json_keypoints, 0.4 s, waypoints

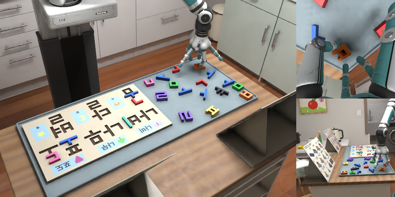R 389 555 857, 0 -1 -100, -99 16 0, 59, tips 0 -38 147, 112 -36 130, 23 30 146, -22 31 146, -112 -36 130. Base. Camera 1432 -268 1698, -68 35 -65, 45 89 1
{"arm": {"points": [388.5, 556.4, 976.5, 427.8, 548.4, 856.7, 349.5, 561.4, 856.4], "thumb": [0.0, -37.6, 146.7], "index": [112.4, -36.1, 129.5], "middle": [22.6, 30.3, 146.4], "ring": [-22.3, 30.6, 146.4], "little": [-112.4, -36.5, 129.5]}, "base": [0.0, 0.0, 0.000]}

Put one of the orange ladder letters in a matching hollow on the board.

{"arm": {"points": [386.7, 574.1, 970.3, 425.1, 566.3, 850.1, 347.1, 581.1, 850.4], "thumb": [0.0, -38.4, 146.6], "index": [112.0, -35.9, 129.7], "middle": [22.7, 30.3, 146.3], "ring": [-22.3, 30.4, 146.5], "little": [-112.5, -36.4, 129.4]}, "base": [-0.1, 0.2, 0.000]}
